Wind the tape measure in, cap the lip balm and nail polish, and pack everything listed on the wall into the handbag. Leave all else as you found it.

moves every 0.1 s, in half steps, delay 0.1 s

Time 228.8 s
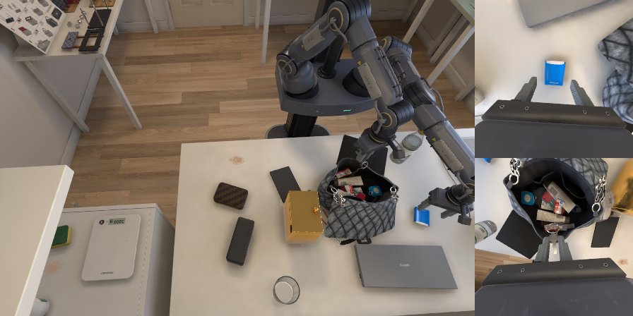C558 R609702379500600500408500461017e577606441 L676736341500600499407500537068e640657408

hold
hold
hold
hold
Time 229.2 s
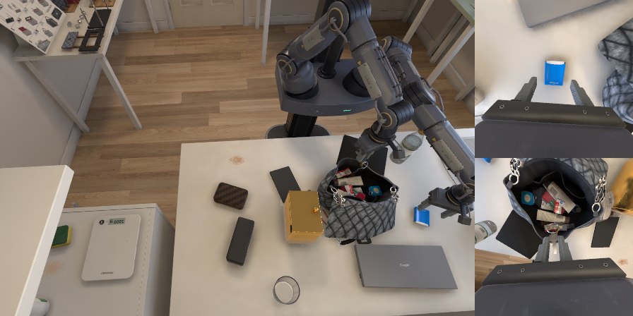C558 R609702379500600500408500461017e577606441 L676736341500600499407500537068e640657408

hold
hold
hold
hold
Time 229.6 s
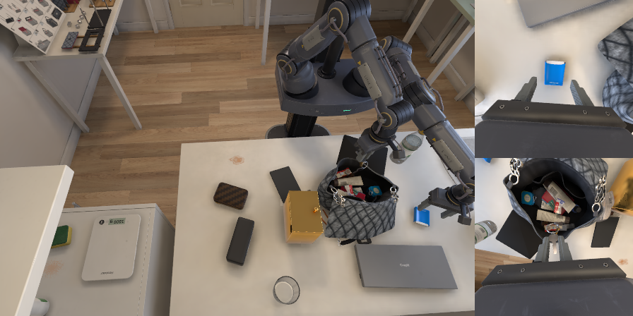C558 R609702379500600500408500461017e577606441 L676736341500600499407500537068e640657408

hold
R500520504 L499498502500500500497
R498544503
R499566502
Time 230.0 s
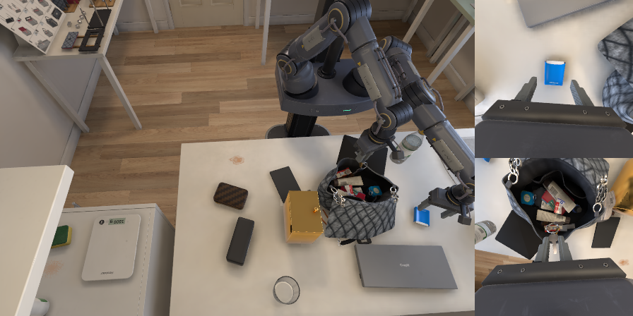C558 R609706379500600500408500461017e578608439 L676736341500600499407500537065e641657408

R499574502 L499500502
R499578502 L499516502500498500500
R500576504 L497532501
R505568508 L496542500501498498500
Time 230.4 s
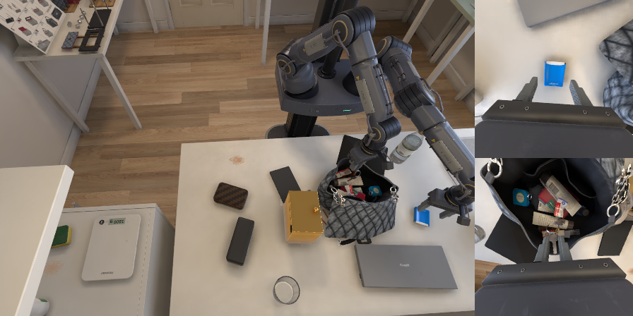C558 R609722379499600500408500461017e581614433 L676740341500600500407500536065e641660408

R509560512 L496538500501498498500
R506550513 L496534502500498500500
R500536507500500500514 L500526504500500500497
R499518502 L499514502500500500500
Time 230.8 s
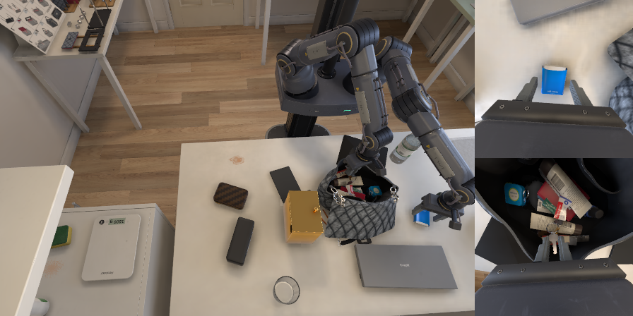C558 R610733381499600500408500461017e585619430 L676747341500600500406500535065e641664407

L499504502
hold
L499496502500500500497
hold
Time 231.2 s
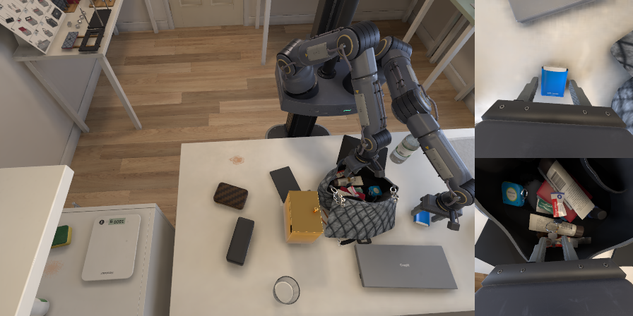C558 R610734381500600500408500461031e585619429 L676748340500600500406500535060e641665407

L499498502500500500497
hold
L499498502500500500497
L499498502
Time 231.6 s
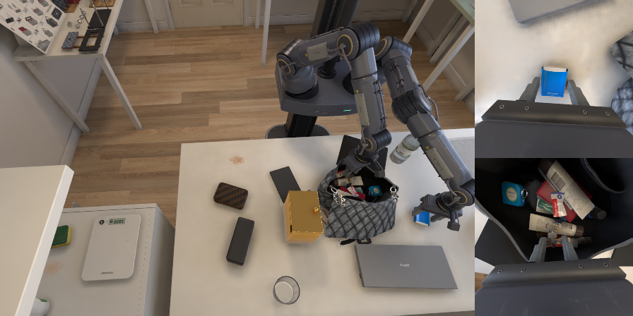C558 R610734381500600500408500461031e585619429 L676748340500600501406500535054e642665407

L501498503500500500497
hold
L499498502498500499497
hold
